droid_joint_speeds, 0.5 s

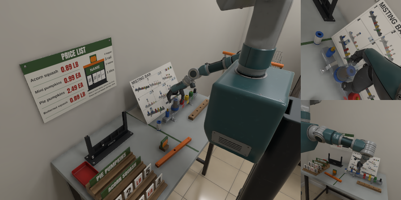R joints 38 80 -68 92 101 -28 -32, 469 -395 125, -2 -1 -100, 87 49 -2, 56, tips 15 11 125, 24 82 125, 6 82 126, -10 40 66, -22 39 60. Torso joints 887. Base. Camera -9 523 833, 49 -66 -57, -80 -60 0

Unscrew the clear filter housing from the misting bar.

[-0.10, 0.03, 0.03, 0.30, -1.71, -0.08, 2.33, 0.41, 0.000, 0.000, 0.000, 0.000, 0.000, 0.000, 0.000, 0.000, 0.000, 0.000, 0.000, 0.000, 0.000, 0.000, 0.000, 0.000, 0.000, 0.000, 0.000]
